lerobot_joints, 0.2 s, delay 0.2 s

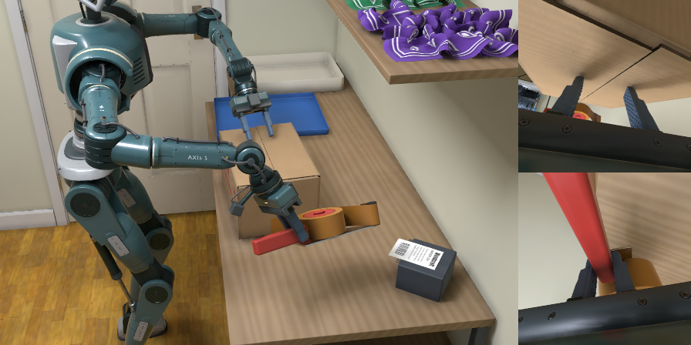R joints 79 87 -85 83 74 -55 -26, 478 -631 1009, 47 -26 -84, -35 82 -45, 22. L joints 86 18 -100 96 78 -37 10, 462 -118 990, 19 -66 -73, 96 28 0, 58. Torso joints 447. Base. Camera 260 -1674 1828, 11 84 -53, 99 -14 -1
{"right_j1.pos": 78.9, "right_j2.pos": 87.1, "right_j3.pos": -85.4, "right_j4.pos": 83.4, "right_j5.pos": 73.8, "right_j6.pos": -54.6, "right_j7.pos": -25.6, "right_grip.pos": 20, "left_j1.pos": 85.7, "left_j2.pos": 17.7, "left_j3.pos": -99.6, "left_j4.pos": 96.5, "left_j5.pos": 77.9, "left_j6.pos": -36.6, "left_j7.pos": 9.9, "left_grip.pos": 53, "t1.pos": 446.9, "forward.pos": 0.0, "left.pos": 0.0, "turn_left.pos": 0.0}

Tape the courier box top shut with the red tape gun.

{"right_j1.pos": 80.3, "right_j2.pos": 91.7, "right_j3.pos": -81.9, "right_j4.pos": 93.2, "right_j5.pos": 61.7, "right_j6.pos": -50.4, "right_j7.pos": -45.9, "right_grip.pos": 0, "left_j1.pos": 84.8, "left_j2.pos": 16.8, "left_j3.pos": -100.3, "left_j4.pos": 94.9, "left_j5.pos": 79.2, "left_j6.pos": -37.1, "left_j7.pos": 8.7, "left_grip.pos": 51, "t1.pos": 446.3, "forward.pos": 0.0, "left.pos": 0.0, "turn_left.pos": 0.0}
